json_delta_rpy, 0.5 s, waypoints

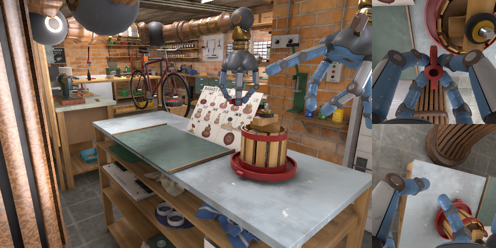R 457 -497 328, -39 23 -89, 53 85 -1, 27, tips 0 -24 179, 146 0 158, 0 23 179, -146 0 157. L 636 -128 276, -1 1 -100, 65 -76 -1, 28, tips 0 23 179, 24 0 178, 0 -24 178, -24 0 179. Base. Camera -117 -721 439, 61 74 -27, 77 -64 -2

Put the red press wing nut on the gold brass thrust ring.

{"right": {"position": {"x": -0.5, "y": -0.1, "z": 0.2}, "rotation": {"roll": 0.0, "pitch": -0.1, "yaw": 0.0}, "thumb": {"thumb_x": 0.0, "thumb_y": 0.5, "thumb_z": 0.5}, "index": {"index_x": -0.8, "index_y": 0.0, "index_z": 0.4}, "middle": {"middle_x": 0.0, "middle_y": 0.1, "middle_z": 0.0}, "ring": {"ring_x": 0.0, "ring_y": 0.0, "ring_z": 0.2}}, "left": {"position": {"x": 47.3, "y": -87.1, "z": 26.5}, "rotation": {"roll": -0.2, "pitch": -0.6, "yaw": 0.0}, "grip": 0.07, "thumb": {"thumb_x": 0.0, "thumb_y": -13.9, "thumb_z": -7.4}, "index": {"index_x": -19.1, "index_y": 0.3, "index_z": -10.9}, "middle": {"middle_x": -0.1, "middle_y": 19.6, "middle_z": -10.8}, "ring": {"ring_x": 20.9, "ring_y": 0.2, "ring_z": -11.9}}}
